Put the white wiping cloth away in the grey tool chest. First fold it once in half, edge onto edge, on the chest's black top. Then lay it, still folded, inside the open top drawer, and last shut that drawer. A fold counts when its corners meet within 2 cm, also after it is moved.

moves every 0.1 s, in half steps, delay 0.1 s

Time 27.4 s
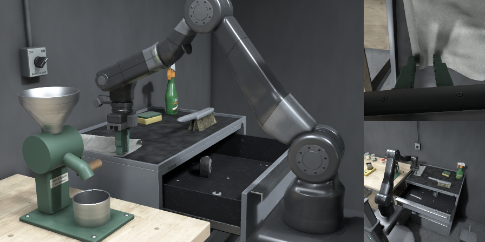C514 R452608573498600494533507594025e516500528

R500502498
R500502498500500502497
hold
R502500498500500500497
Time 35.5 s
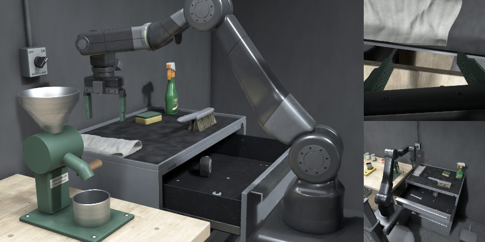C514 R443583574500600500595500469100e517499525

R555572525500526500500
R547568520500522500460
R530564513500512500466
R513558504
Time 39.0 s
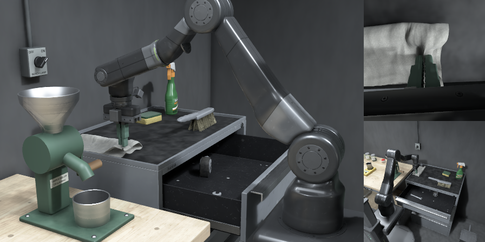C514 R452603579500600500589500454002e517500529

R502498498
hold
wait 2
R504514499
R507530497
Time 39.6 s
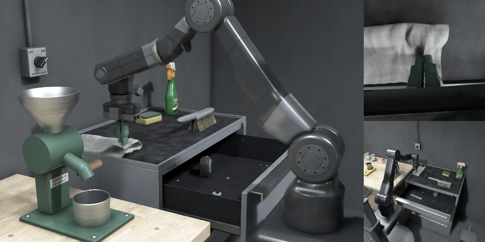C514 R452602579500600500589500454002e517500529

R505532497
R502524498500500500510
R502512498
hold
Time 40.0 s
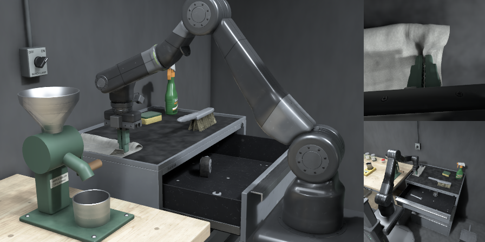C514 R453608579500600500589500454002e515502530

hold
hold
hold
R502502498500500500509
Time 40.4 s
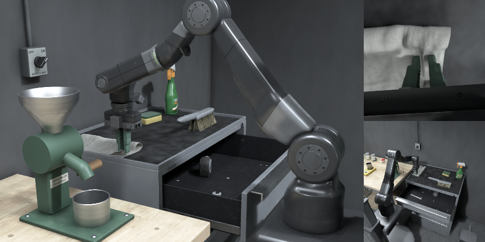C514 R453608579500600500589500454012e515502530

hold
R502502498500500500507
hold
R502502498500500500505
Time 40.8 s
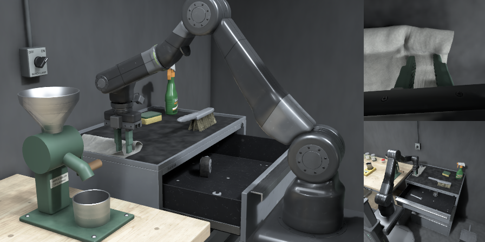C514 R452608579500600500589500454027e515502530

R502502500
R500502500
R500502500
hold
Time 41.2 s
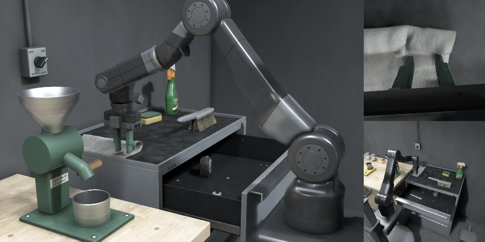C514 R452608579500600500589500454032e515502530

hold
hold
R500504500500500500500
R500506500
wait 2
R502506500500500500490
R500506500500500500490
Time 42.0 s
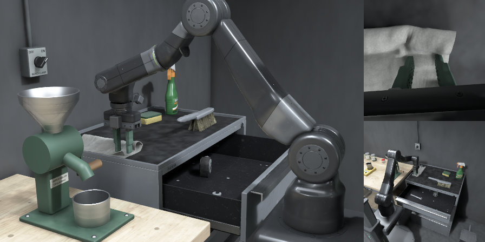C514 R452608579501600500589499454032e515503530

R498506502500500500490
R498506502500500500490
R495506503500500502490
R495506503500500502493
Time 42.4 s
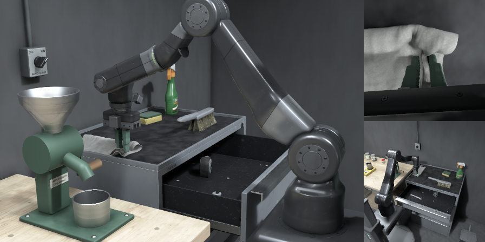C514 R451608579501600500589499455013e514503530

R495506503
R496506501500500500497
R496506501
hold
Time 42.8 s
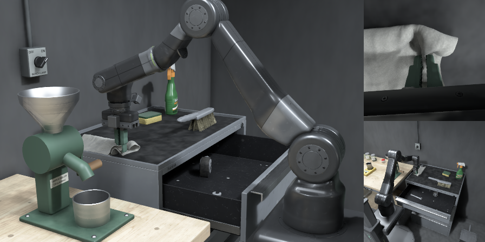C514 R450608580500600499589499454007e514504531

hold
hold
R500486502
R498466502
R500446500502496500500
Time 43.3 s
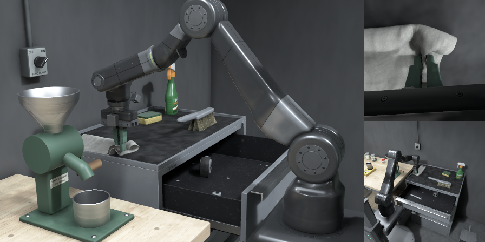C514 R450606580501600499589499454007e514504531

R507432497502492500500
R513416494500484500500
R520402491500478500500
R524394488500476500500
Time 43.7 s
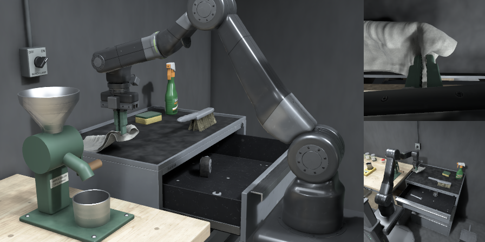C514 R451591580501600500593499463007e519499528

R529394483500474500500
R536398480500474500500
R543402475500474500500
R549410472500476500500
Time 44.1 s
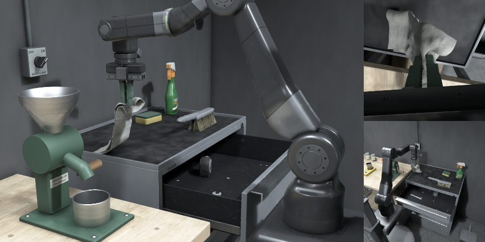C514 R458568576500600500598500481007e529490523

R552420470500478500500
R545436475500482500500
R531456483498486500500
R516478490
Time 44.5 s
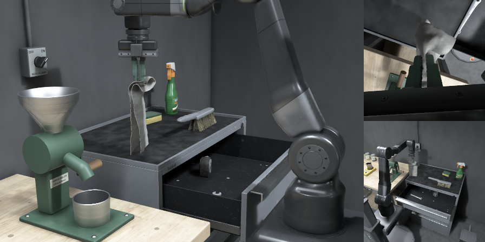C514 R468551570500600500600500498007e543483516

R505492497500498500500
hold
hold
hold
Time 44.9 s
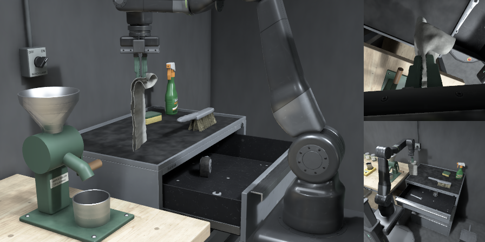C514 R469551570500600500600500499007e543482515

hold
hold
hold
hold
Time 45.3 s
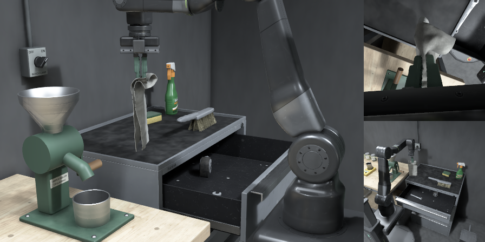C514 R469551570500600500600500499007e543482516

hold
hold
hold
hold
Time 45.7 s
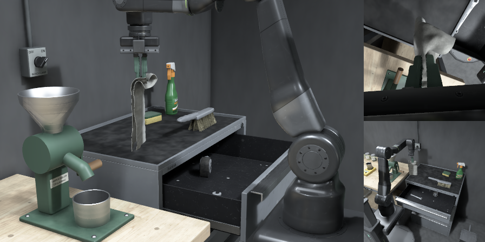C514 R469551570500600500600500499007e543482516

R524500502500492500500
R550500506500484500500
R577498511500476500500
R595500516500470500500
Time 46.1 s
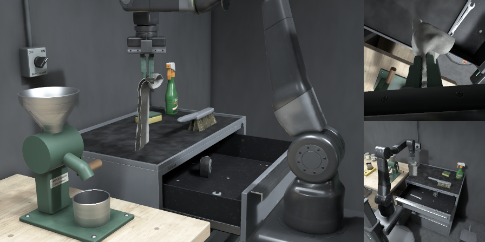C514 R476551571500600500600500507007e547481515

R603500517500466500500
R607500516500466500500
R607502516500466498500
R607502516500464498500
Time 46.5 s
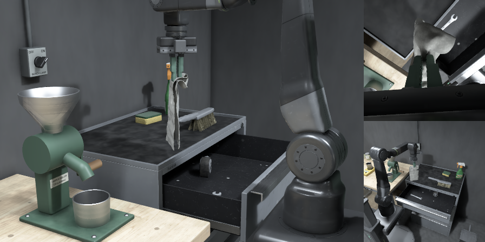C514 R498551575499600500595501532007e561477511

R603510517500464500500
R598520519500464500500
R588534521502462498500
R578550521502462498500
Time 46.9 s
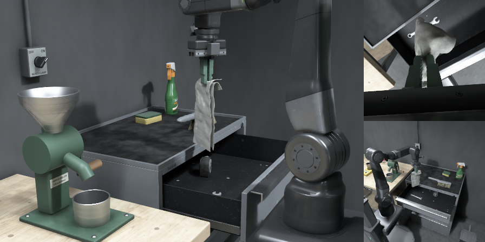C514 R522556580499600500580501559007e572475505

R567566521500464498500
R559580524500464498500
R553588525500464498500
R547590524500466500500
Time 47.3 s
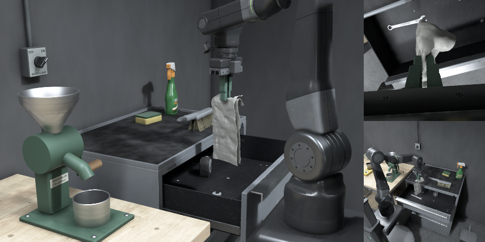C514 R535573585500600500561500579006e571475509

R540584527502474500500
R537578533502482500500
R532572540
R529566545
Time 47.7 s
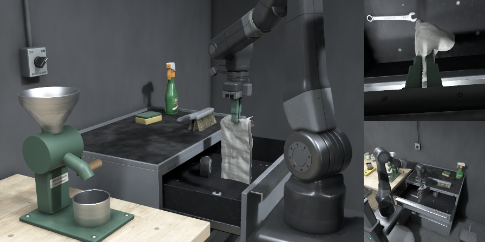C514 R543589591499600500549501587006e568477517

R527558547
R529552547
R529546547
R529544547
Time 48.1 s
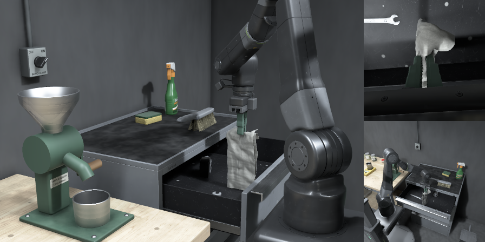C514 R549601602499600500549501587006e563481532

R528544549
R528544549
R529544547
R529546545
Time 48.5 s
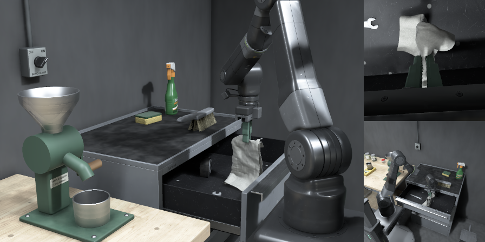C514 R556613615499600500549501587006e562489549

R529548545
R527550545
R525550545
R527548543
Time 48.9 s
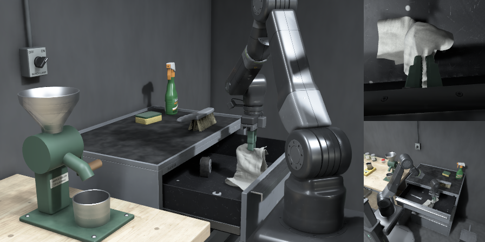C514 R561623624499600500549501587006e562495559

R527548543
R527548543
R524548540
R522544538
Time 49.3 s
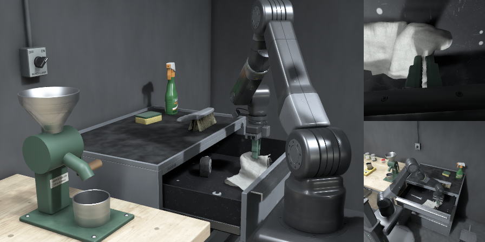C514 R567634634499600500549501587006e564505571

R521542534
R521540532
R518536527
R514532523
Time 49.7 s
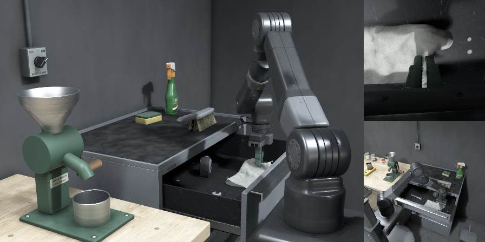C514 R571643642499600500549501587006e565514580

R510526514
R505522507
R502512500
hold
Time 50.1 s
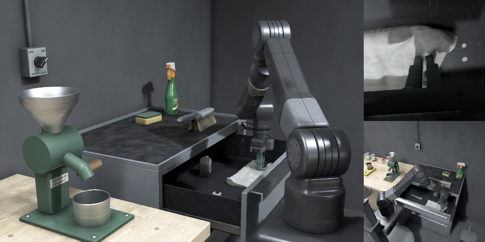C514 R573649645499600500549500587006e566520585

hold
R500504498500500500509
R500504498500500500519
R502504500
R504504503500500500521
R504504503
